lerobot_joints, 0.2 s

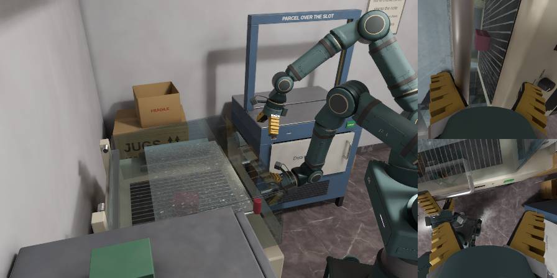R joints 2 27 0 106 -23 35 -13, 574 -205 1077, 23 11 -97, 45 -89 0, 87. L joints -43 77 -12 107 -110 76 80, 553 -11 920, 84 47 -25, -22 -13 -97, 87. Torso joints 176. Camera 516 889 1642, 23 -84 -49, -97 -25 -1
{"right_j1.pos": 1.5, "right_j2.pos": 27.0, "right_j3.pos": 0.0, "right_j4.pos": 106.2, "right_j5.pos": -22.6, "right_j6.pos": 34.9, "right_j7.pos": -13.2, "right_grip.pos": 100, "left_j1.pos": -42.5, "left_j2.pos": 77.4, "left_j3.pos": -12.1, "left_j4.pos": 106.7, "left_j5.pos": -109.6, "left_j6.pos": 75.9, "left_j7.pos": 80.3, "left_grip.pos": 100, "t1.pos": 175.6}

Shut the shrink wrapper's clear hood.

{"right_j1.pos": 1.6, "right_j2.pos": 26.9, "right_j3.pos": 0.1, "right_j4.pos": 106.3, "right_j5.pos": -22.6, "right_j6.pos": 34.8, "right_j7.pos": -13.3, "right_grip.pos": 100, "left_j1.pos": -44.6, "left_j2.pos": 76.8, "left_j3.pos": -10.4, "left_j4.pos": 108.9, "left_j5.pos": -107.3, "left_j6.pos": 77.6, "left_j7.pos": 80.9, "left_grip.pos": 100, "t1.pos": 175.4}
